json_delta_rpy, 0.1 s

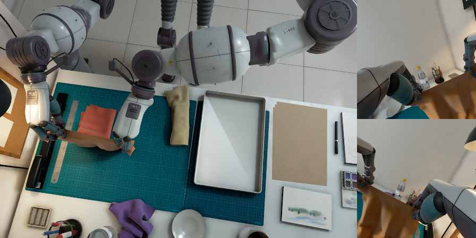R 777 -307 236, 35 21 -91, 93 3 37, 0, tips 21 48 154, 31 63 155, 6 60 154. L 781 -106 250, 35 -21 -91, -93 0 -36, 0, tips 23 -47 154, 31 -63 155, 6 -59 154. Base. Camera 924 78 1038, -29 -3 -96, -14 99 1

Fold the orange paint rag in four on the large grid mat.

{"right": {"position": {"x": 5.0, "y": -0.2, "z": -3.0}, "rotation": {"roll": 0.0, "pitch": 0.2, "yaw": 0.0}}, "left": {"position": {"x": 5.3, "y": -0.4, "z": -2.7}, "rotation": {"roll": 0.0, "pitch": 0.2, "yaw": 0.0}}}
